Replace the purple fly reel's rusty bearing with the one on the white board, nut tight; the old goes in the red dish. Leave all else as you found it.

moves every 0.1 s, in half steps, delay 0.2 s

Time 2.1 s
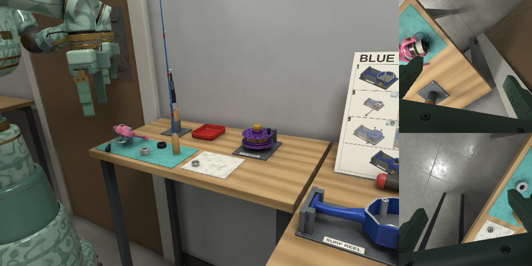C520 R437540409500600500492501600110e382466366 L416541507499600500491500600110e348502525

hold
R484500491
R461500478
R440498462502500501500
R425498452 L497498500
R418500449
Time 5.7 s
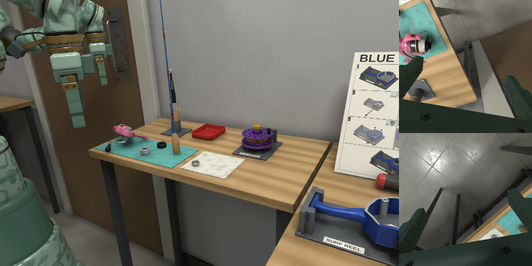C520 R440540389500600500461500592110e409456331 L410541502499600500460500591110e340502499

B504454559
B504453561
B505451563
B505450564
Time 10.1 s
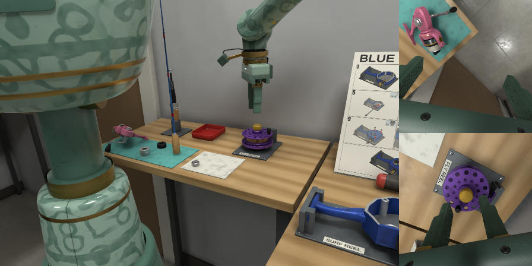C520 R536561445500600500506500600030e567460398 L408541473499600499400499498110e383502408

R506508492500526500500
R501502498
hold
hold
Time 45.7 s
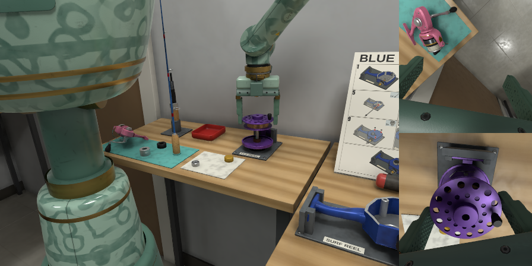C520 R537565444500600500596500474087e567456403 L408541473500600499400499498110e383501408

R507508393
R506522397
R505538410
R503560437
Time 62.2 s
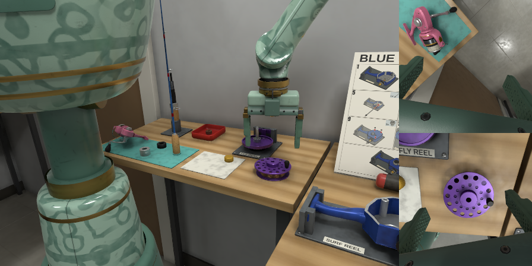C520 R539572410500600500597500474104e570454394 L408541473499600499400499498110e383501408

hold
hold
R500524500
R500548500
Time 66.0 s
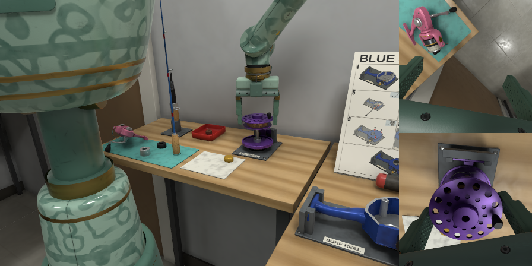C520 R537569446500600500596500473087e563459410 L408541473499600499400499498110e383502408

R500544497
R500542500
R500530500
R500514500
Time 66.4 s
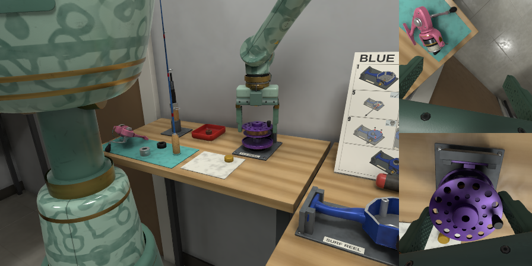C520 R536577446500600500596500474087e560464412 L408541473499600499400499498110e383502408

R500504500
hold
hold
R500502500500500500518
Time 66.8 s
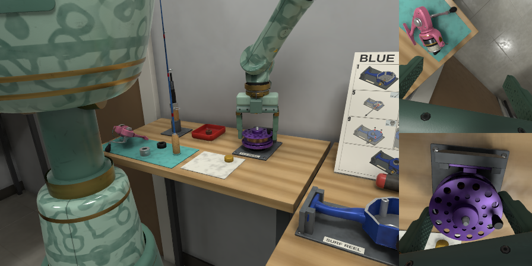C520 R536580446500600500596500474087e559466412 L408541473500600499400500498110e383502408

hold
hold
hold
R500494497
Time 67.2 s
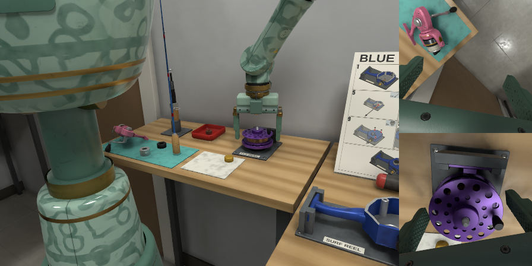C520 R536580446500600500596500474105e559466412 L408541473499600499400499498110e383502408

R500468497
R497442497500498500485
R483434489500488500500
R466442472499478502465
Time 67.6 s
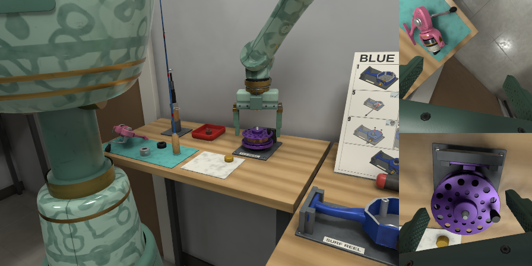C520 R536574446500600500597500474093e562461410 L408541473499600499400499498110e383502408

R444470455499464502500
R427504441500452500478
R426530439500454500500
R435542447500464500500
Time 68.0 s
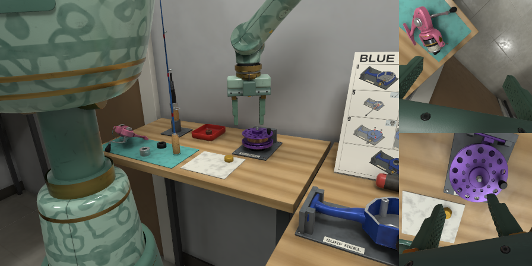C520 R525567437500600500600500500038e564459408 L408541473499600499400499498110e383502408

R454546461500480500500
R474540478500492500500
R488522490
hold
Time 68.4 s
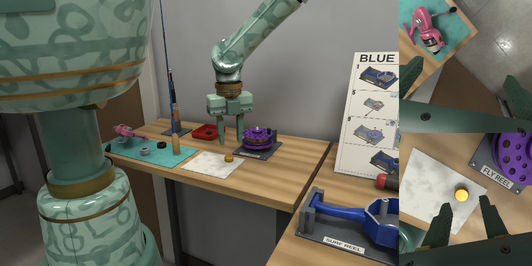C520 R514577429500600500598500518038e558468409 L408541473499600499400499498110e383502408

R500500500
hold
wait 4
R500500503
hold
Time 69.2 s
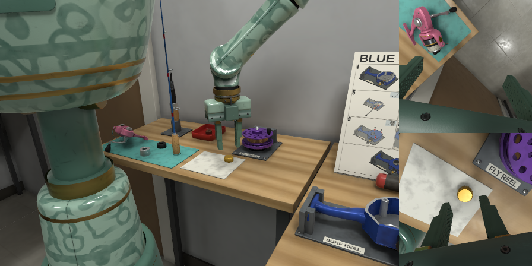C520 R514578428500600500598500518038e558469409 L408541473499600499400499498110e383502408

R500498500
hold
R500514500
R499538502
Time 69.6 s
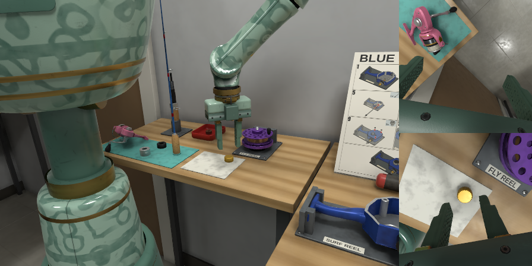C520 R514578429500600500598500518038e558469409 L408541473499600499400499498110e383502408

R499546502
R499536502
R500520500
hold
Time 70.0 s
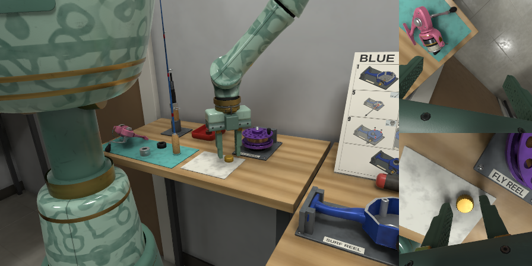C520 R514586429500600500598500518038e554474411 L408541473499600499400499498110e383502408

hold
hold
R500500500500500500462
hold
hold
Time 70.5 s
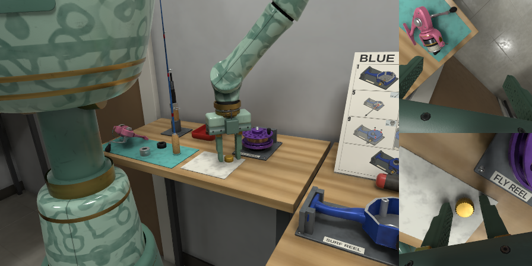C520 R514587429500600500598500518032e553474411 L408541473499600499400499498110e383502408

hold
R500482500
R502454501
R512430508
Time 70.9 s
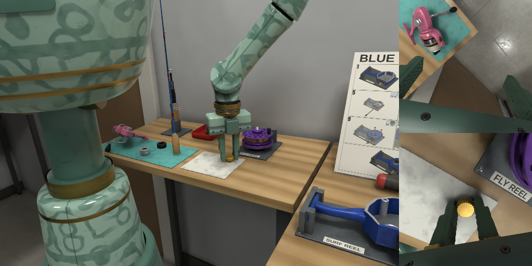C520 R514586429500600500598500518024e554474411 L408541473499600499400499498110e383502408

R526416519
R544422532500490500500
R559440545500472500500
R570460554499456502500
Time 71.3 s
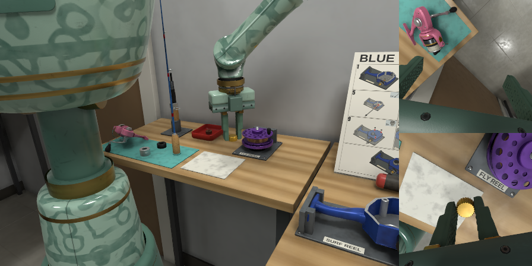C520 R520569433500600501598500521024e563461409 L408541473500600499400499498110e383502408

R574480558500446500500
R562502547500452500500
R536524528500470500500
R515528513501486498500
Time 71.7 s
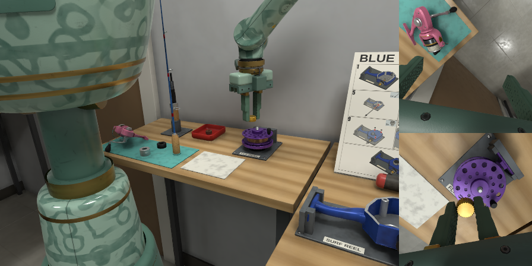C520 R535564445499600500585501553024e565454409 L408541473499600499400499498110e383502408

hold
hold
hold
hold
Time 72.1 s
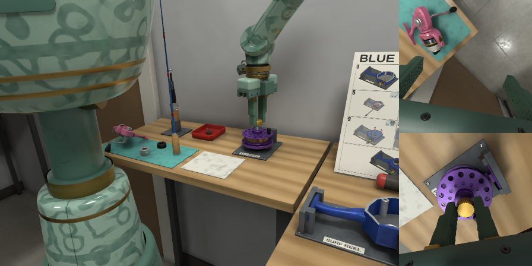C520 R536568446500600500581500559024e564456411 L408541473499600499400499498110e383502408

R498506499
R498512499
R498514499
R498514499500506500500
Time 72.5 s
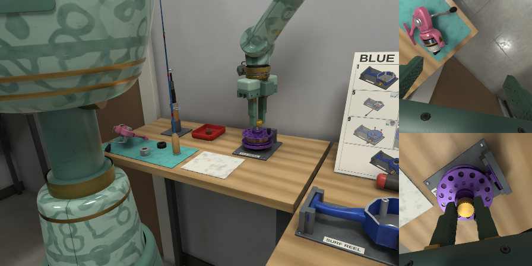C520 R536569446500600500581500559024e563457411 L408541473499600499400499498110e383502408

R500508500500544500500
R502504501500586500500
R502504501500604500500
R502504501500608500500
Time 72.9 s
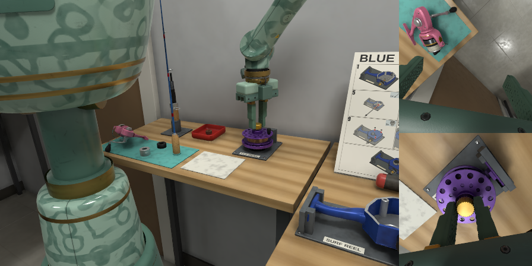C520 R536571446500600500596500529023e563459411 L408541473500600499400500498110e383502408

R500504500498608499500e498504499
R500504500498610499500
R500504500500608500500
R500504500500608500500
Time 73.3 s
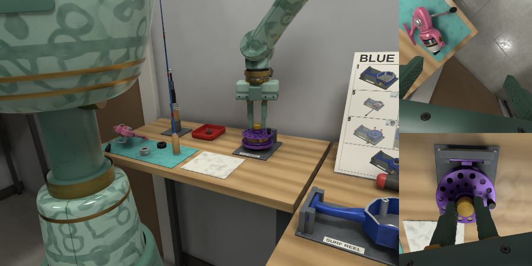C520 R536571446500600500586500449023e563460410 L408541473500600499400499498110e383502408

R500504500498608499500
R500504500498608499500
R500504500500608500500
R500504500500608500500
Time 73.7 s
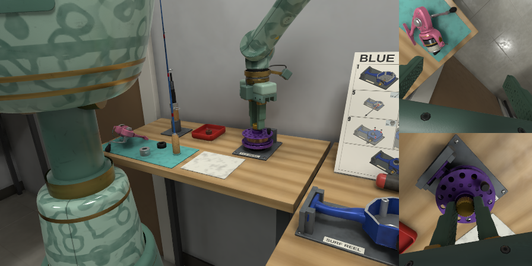C520 R536571446500600500522500402023e563461408 L408541473499600499400499498110e383502408

R500504500497608500500
R499504502499608502500e497504500
R499504502500608500500
R500504503498608499500
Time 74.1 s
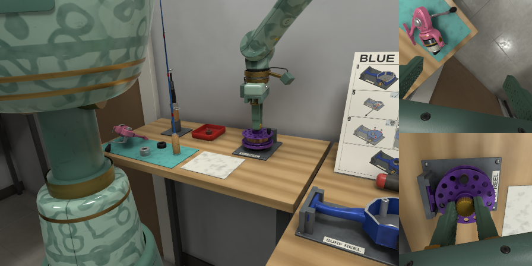C520 R536571446500600500443500418023e563462406 L408541473500600499400500498110e383501408

R500504503499610502500
R500504503500608500500
R500504503500608500500
R500504503500608500500
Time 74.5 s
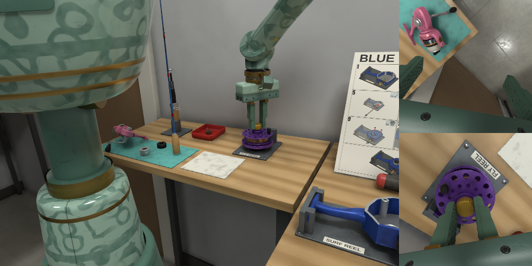C520 R536571446501600500401501485023e563463405 L408541473500600499400500498110e383501408

R500504503500608500500
R500504503500608500500
R500504503500610500500e498504499
R500504503500608500500
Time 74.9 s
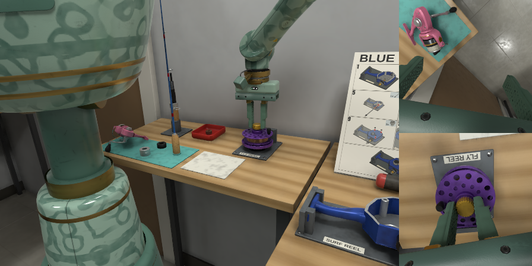C520 R536571446500600500422500562023e563465403 L408541473500600499400499498110e383501408

R502504501500608500500
R502504501500608500500
R502504501500608500500
R502504501498602499500
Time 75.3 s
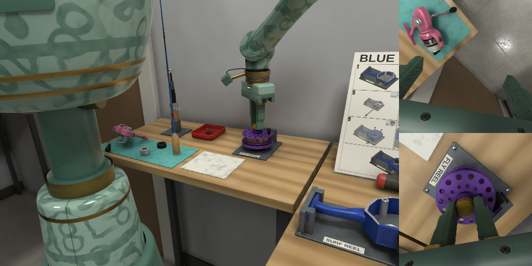C520 R536571446500600500492500600023e563465402 L408541473500600499400500498110e383501408

R502504501498564499500
R502504501500522500500
hold
hold
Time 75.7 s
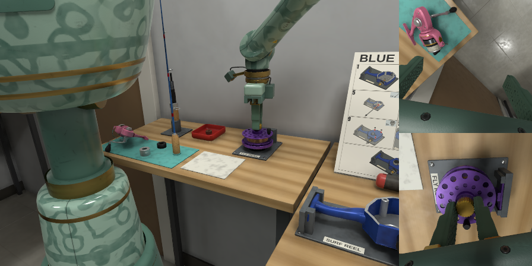C520 R536571446500600500539500592023e563466401 L408541473500600499400500498110e383501408

R502504501500500500510
R502504501500500500507
R499502502
hold
R500498500500476500500
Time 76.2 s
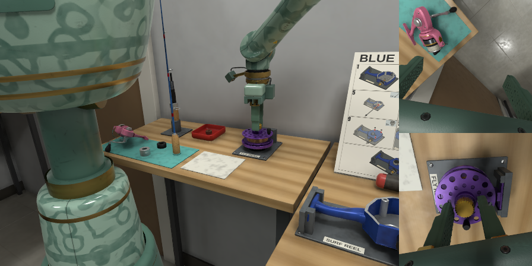C520 R536572446500600500540500592030e562467401 L408541473499600499400499498110e383502408

R500498500500430500500
R500498500500400500500
R500500500502392501500e502490510
R500498500502392501500
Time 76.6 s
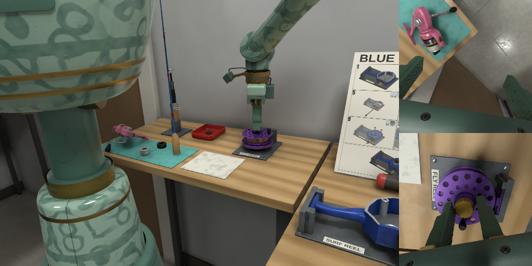C520 R536572446500600499505501600030e562466402 L408541473499600499400499498110e383501408

R501498498501392498500
R500500497500392500500
R500500500500392500500
R500498500502390501500
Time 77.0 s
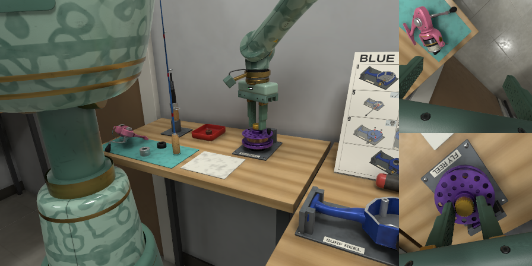C520 R536572446500600500430500571030e563464404 L408541473499600499400499498110e383501408

R500498500502392501500
R500498500500392500500
R500500500500390500500e500492513
R500500500500392500500
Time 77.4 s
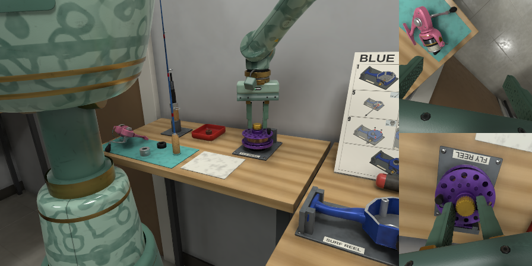C520 R536571446500600500400500496030e563463405 L408541473499600499400499498110e383501408

R500498500500390500500
R500498497502390501500
R500498500502390501500
R501500498501392498500
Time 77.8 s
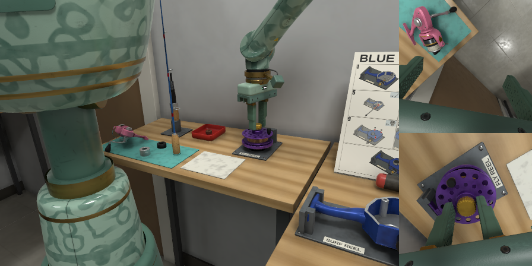C520 R536571446500600500437500423030e563462407 L408541473499600499400499498110e383501408

R500500500501392498500
R500498500502392501500
R500498500502392501500
R500500497500392500500e500492513
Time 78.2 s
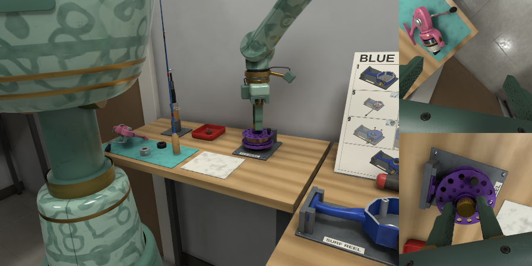C520 R536571446500600500515500401030e563461408 L408541473499600499400499498110e383501408

R500500500500390500500
R499498502500390500500
R500498500500390500500
R500498497502416501500
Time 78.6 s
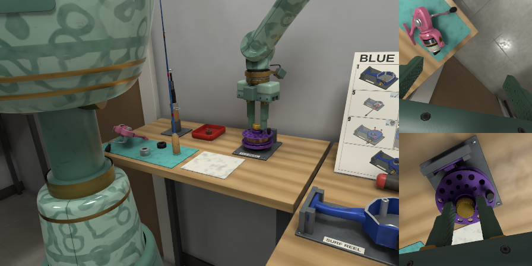C520 R537571446500600500583500445030e563460410 L408541473499600499400499498110e383502408

R500500497502462501500
R500500500500492500500
hold
R500498500500500500470
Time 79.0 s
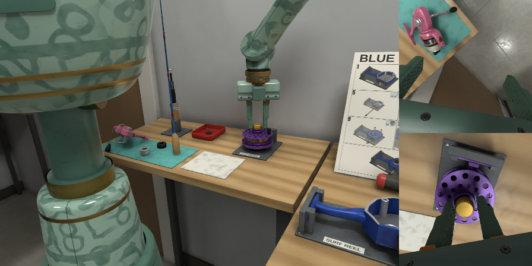C520 R537571446500600500600500490030e563459410 L408541473499600499400499498110e383502408

hold
hold
hold
R503500500500526500500
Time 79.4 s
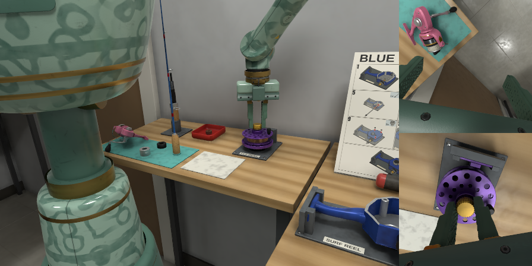C520 R536571446500600500600500491024e563459410 L408541473500600499400499498110e383502408

R503500500498570499500
R503500500498600499500
R503500500498610499500
R500500500498608499500
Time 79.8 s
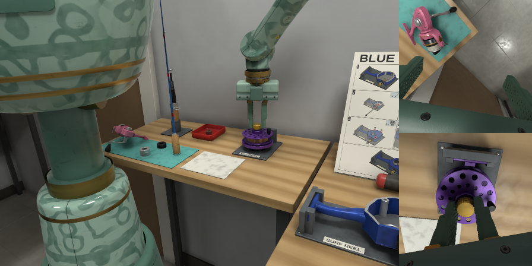C520 R536571446499600500590500457024e563460409 L408541473500600499400499498110e383502408

R500500500498610499500
R500500500498610499500
R500500500498610499500
R500500500498608499500e499502502
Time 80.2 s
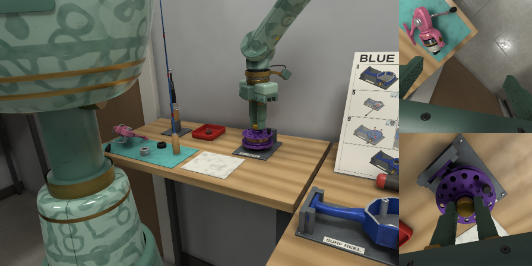C520 R536571446499600500528501404024e563461407 L408541473499600499400499498110e383502408

R502500501497610500500
R502500501497610500500
R500500503498608499500
R500500503500608500500
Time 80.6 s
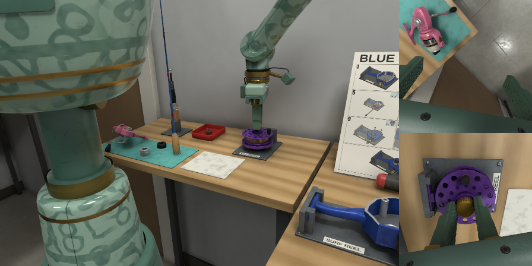C520 R536571446500600500447500415023e563462407 L408541473499600499400499498110e383502408

R500500503500608500500
R500500503500608500500
R502500504500610500500
R502500504500610500500
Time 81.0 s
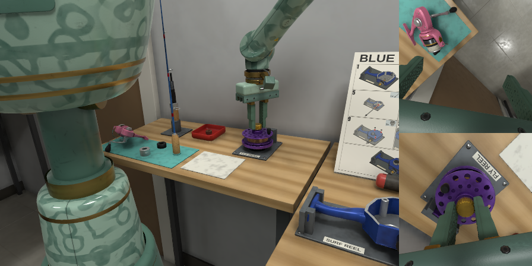C520 R536571446500600500402500481023e563463405 L408541473500600499400499498110e383502408

R502500504500608500500
R503500503500608500500e500500497
R503500503500610500500
R503500503500608500500
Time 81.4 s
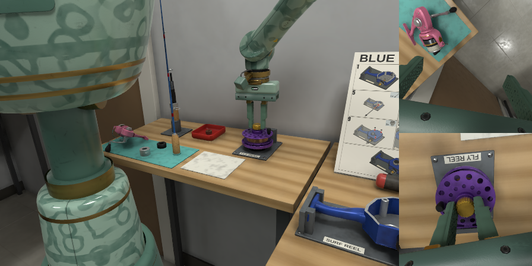C520 R536571446500600500420500561023e563464404 L408541473500600499400500498110e383502408

R503500503498608499500
R503500503498608499500
R503500503498610499500
R503500503498584499500
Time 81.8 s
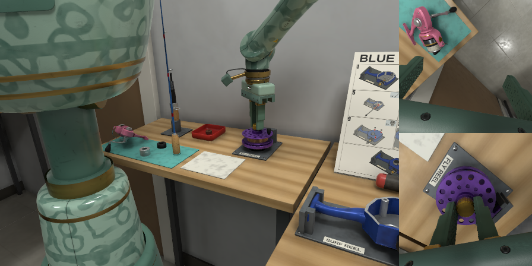C520 R536571446500600500492500600023e563466402 L408541473500600499400499498110e383501408

R504500501498540499500
hold
hold
R504500501500500500510
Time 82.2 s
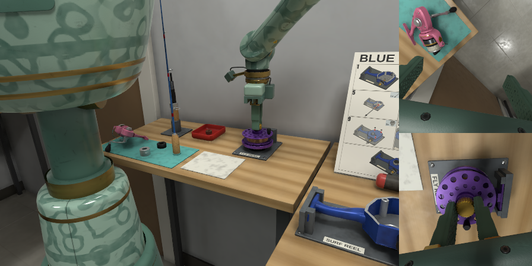C520 R536571446500600500540500592023e563466401 L408541473500600499400500498110e383501408

R504500501500500500507
R500500500
hold
R498498499500492500500
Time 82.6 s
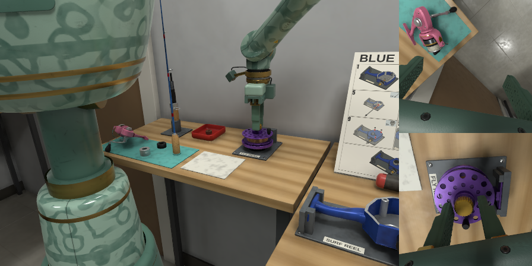C520 R537571446500600500540500592030e563466401 L408541473499600499400499498110e383501408

R498498499500454500500
R500500500500412500500
R500500500501394498500e501492511
R498500499503392500500
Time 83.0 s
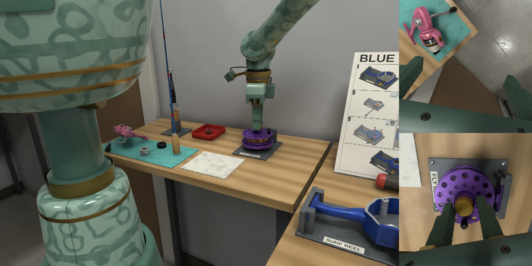C520 R537571446500600500516500599030e563466402 L408541473499600499400499498110e383501408

R498498499500390500500
R500498500500390500500
R500500500500392500500
R501500498500392500500
